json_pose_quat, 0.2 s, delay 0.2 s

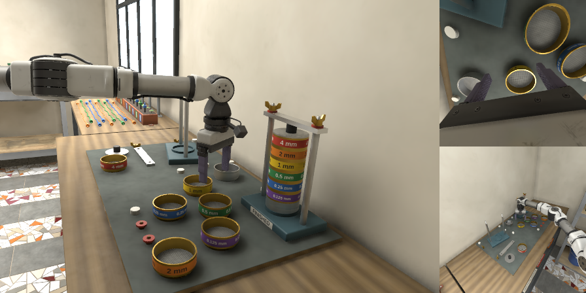R 911 -193 942, 1 0 -100, -75 -66 -1, 96. Base. Camera 697 -944 1264, 27 91 -30, 96 -27 5
{"arm": {"position": [0.911, -0.193, 0.942], "rotation": [0.004, -0.910, 0.415, -0.003], "gripper": 0.096}, "base": [0.000, 0.000, 0.000]}

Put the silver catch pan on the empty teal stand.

{"arm": {"position": [0.911, -0.192, 0.941]}, "base": [0.043, 0.067, 0.000]}
